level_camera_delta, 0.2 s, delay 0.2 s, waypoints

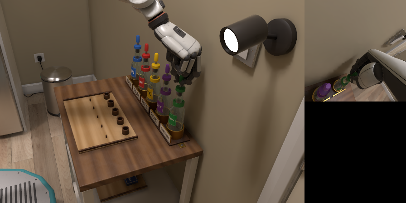R 121 437 788, 3 100 2, 92 -2 -39, 3, tips 22 53 177, 34 77 178, 8 78 178, -14 61 79, -31 59 72. Base. Camera 690, 3 56 83, 100 -5 0

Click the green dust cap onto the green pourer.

R500508500500503500497t502518494i497488495m500493497r500500500l501500501 B501500500
